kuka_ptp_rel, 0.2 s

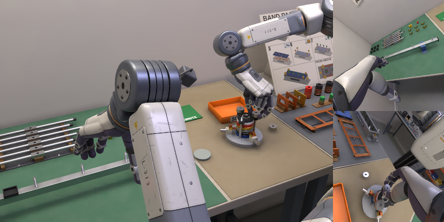R joints 105 19 -112 79 -48 104 43, 484 -107 94, 0 1 -100, -98 -22 0, 16, tips 16 30 124, 24 61 125, 6 62 125, -10 41 57, -21 40 52. L joints 22 78 18 116 80 -97 21, 439 445 241, 0 0 -100, -100 0 0, 96, tips 15 12 123, 21 -106 124, 4 -106 125, -13 -107 122, -28 -104 102. Torso joints 633. Base. Camera -8 771 665, 61 -62 -50, -72 -70 -1

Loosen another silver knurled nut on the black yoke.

R: PTP_REL {A1 3.94, A2 -3.89, A3 -4.44, A4 3.57, A5 -5.64, A6 1.03, A7 -18.48}
R: GRIP(1.3)
